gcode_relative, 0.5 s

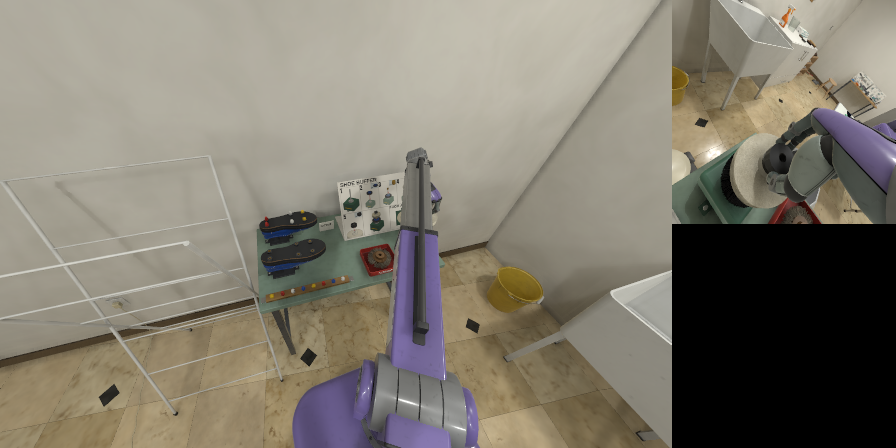R 606 -478 240, 1 -1 -100, -96 -28 -1, 37, tips 14 19 122, 24 70 123, 6 71 123, -8 28 65, -17 31 56. Base. Camera 33 143 881, 67 -23 -70, -33 -95 0

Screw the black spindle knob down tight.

G91 G1 X0.8 Y0.0 Z1.2 A0.5 B0.6 C15.5 S48.4
M100 (thumb) 0.2 -6.6 0.1
M100 (index) 0.2 8.9 0.1
M100 (middle) 0.0 9.1 0.2
M100 (ring) 0.0 -0.1 3.1
